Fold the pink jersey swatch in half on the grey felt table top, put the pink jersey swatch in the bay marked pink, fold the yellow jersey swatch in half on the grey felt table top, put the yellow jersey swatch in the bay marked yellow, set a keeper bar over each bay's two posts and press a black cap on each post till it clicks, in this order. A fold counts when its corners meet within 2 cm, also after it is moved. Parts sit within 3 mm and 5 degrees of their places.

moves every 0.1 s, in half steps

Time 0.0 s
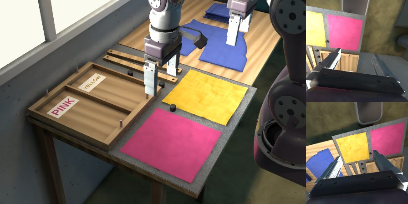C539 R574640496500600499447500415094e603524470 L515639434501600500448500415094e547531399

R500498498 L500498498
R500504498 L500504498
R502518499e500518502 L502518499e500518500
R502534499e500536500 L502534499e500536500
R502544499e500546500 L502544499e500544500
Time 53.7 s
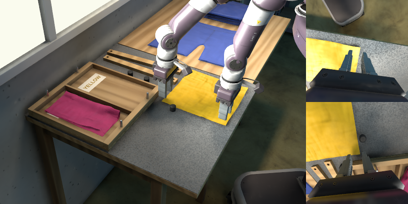C539 R523706506503600505450506414032e574605519 L572706478502600504450505414029e594583469

R503542505 L506542501500502500500
R503530503 L504530501
R502522500 L504522499
R502512499 L502512500
R502502500500500502491 L502504500500500500494
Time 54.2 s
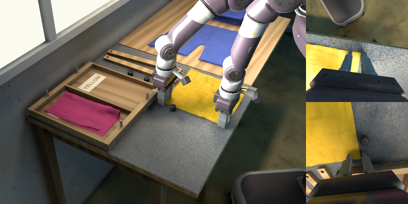C539 R523714507503600505449505414032e573613520 L573713479503600504449505414029e593590470

R505500503 L503502503
R507500506500500500490 L504502507502500500491
R506500508 L506500510
R506500510500500500494 L506500510500500500494
R508500510 L508502510
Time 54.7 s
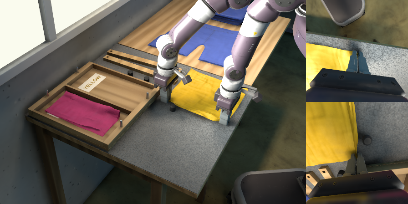C539 R524714508502600505449505414008e573611521 L574713480502600504449505414006e593590471

R506500508500500500495 L506502508500500500495
R508498508 L509500506
R506498508 L507500506
R505498505
R503494503 L505496503
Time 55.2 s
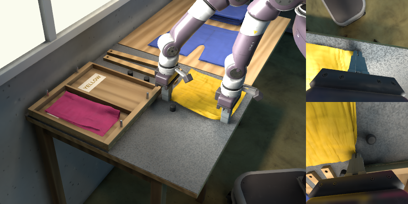C539 R525714510502600504449505414002e573609521 L574713482502600504449505414002e594590472

R503480503 L505482503
R507464506 L505466505
R511452513 L509452513
R515450520 L515450520
R513456520 L515458520
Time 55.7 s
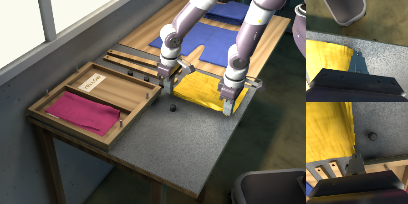C539 R526706513502600504449505414002e574599523 L576705485502600504449505414002e597582474

R513470516 L511470515
R507484506 L504484507
hold
L502498499
R502498500
